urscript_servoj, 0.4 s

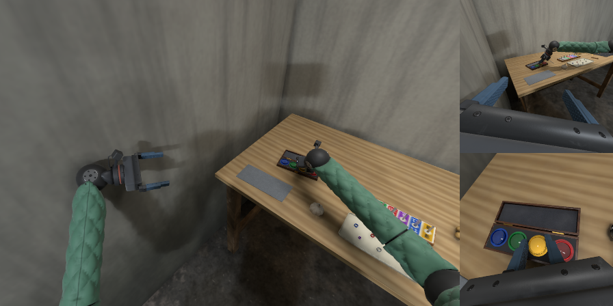R joints 31 34 -37 90 -159 64 39, 922 -320 40, 64 -6 -77, -9 -100 0, 34. L joints 4 14 15 117 85 -81 110, 672 266 236, 44 -88 -19, -88 -38 -29, 110. Torso joints 797. Camera 147 3 765, 76 4 -65, 5 -100 0
servoj([0.5475, 0.6017, -0.6395, 1.5624, -2.7812, 1.1173, 0.6795]) # right
rq_move(176) # right
servoj([0.0764, 0.2451, 0.2580, 2.0485, 1.4854, -1.4135, 1.9279]) # left
rq_move(0) # left
set_torso([0.797])

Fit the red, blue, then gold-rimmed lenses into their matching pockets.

servoj([0.5449, 0.6022, -0.6395, 1.5609, -2.7821, 1.1133, 0.6798]) # right
rq_move(254) # right
